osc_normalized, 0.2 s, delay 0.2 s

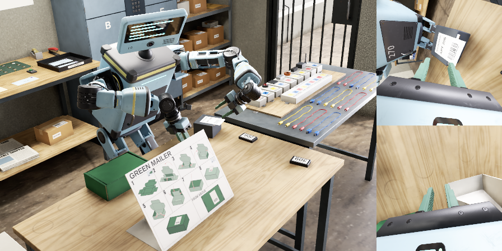R 556 -192 160, 23 26 -94, 97 1 24, 28. L 453 180 146, -75 -22 -62, 60 17 -79, 45. Base. Camera 1676 -1342 1021, -62 65 -44, 74 67 -5

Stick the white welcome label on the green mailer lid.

[0.000, 0.000, 0.000, 0.000, 0.000, 0.000, 0.49, 0.000, 0.000, 0.000, 0.000, 0.000, 0.000, 0.17, 0.030, 0.055, 0.003]
